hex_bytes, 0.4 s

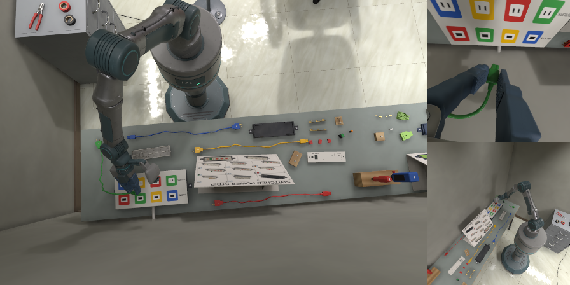R -329 1096 -52, 15 73 -67, 97 -24 -5, 20. Base. Camera 1307, 1 99 14, 100 -1 0

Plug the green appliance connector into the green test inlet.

9A0652B7A89B87F588DD3800800800
